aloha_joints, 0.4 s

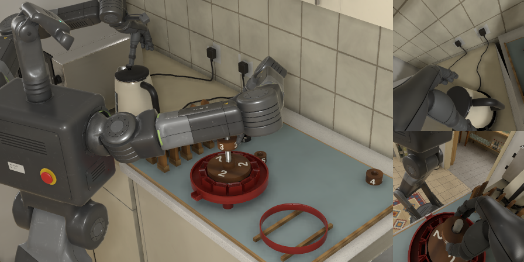R joints 117 66 -126 91 -38 92 109, 330 -341 180, -41 -6 -91, -12 99 -1, 51, tips 15 13 124, 24 78 125, 6 79 125, -10 43 56, -22 42 51. L joints 102 24 -82 93 67 -89 68, 530 48 288, 0 0 -100, -100 0 0, 96, tips 15 12 123, 21 -106 124, 4 -106 125, -13 -107 122, -28 -104 102. Torso joints 378. Base. Camera -1056 -1019 1186, 74 41 -53, 45 -89 -7
[1.778, 0.417, -1.423, 1.625, 1.169, -1.554, 1.181, 1.00, 0.015, 0.012, 0.123, 0.021, -0.106, 0.124, 0.004, -0.106, 0.125, -0.013, -0.107, 0.122, -0.028, -0.104, 0.102, 2.042, 1.151, -2.193, 1.583, -0.668, 1.613, 1.895, 0.53, 0.015, 0.013, 0.124, 0.024, 0.078, 0.125, 0.006, 0.079, 0.125, -0.010, 0.043, 0.056, -0.022, 0.042, 0.051, 0.378, 0.000, 0.000, 0.000]

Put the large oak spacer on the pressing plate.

[1.778, 0.418, -1.423, 1.626, 1.169, -1.555, 1.181, 1.00, 0.015, 0.012, 0.123, 0.021, -0.106, 0.124, 0.004, -0.106, 0.125, -0.013, -0.107, 0.122, -0.028, -0.104, 0.102, 1.906, 1.151, -2.166, 1.579, -0.721, 1.525, 1.836, 0.37, 0.016, 0.032, 0.121, 0.023, 0.069, 0.124, 0.006, 0.070, 0.123, -0.011, 0.042, 0.056, -0.022, 0.042, 0.051, 0.378, 0.000, 0.000, 0.000]
